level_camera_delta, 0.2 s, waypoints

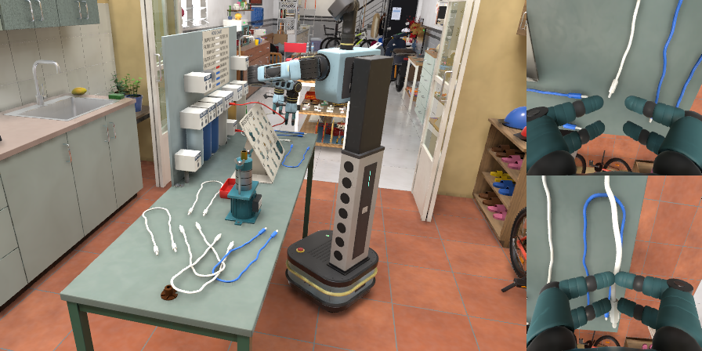R 101 621 2342, -4 100 0, 9 0 100, 0, tips 19 -6 108, 19 8 108, -19 11 106, -19 -11 106. L 164 626 2158, -5 100 1, 10 -1 100, 22, tips 19 19 109, 19 -20 109, -19 -19 109, -19 19 109. Base. Camera 722, 1 40 92, 100 -3 0

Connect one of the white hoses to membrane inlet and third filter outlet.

R496500489500499500500t500513489i500481483m500483485r500518484 L497499489499499500500t500500500i500500500m500499500r500500500 B503495497
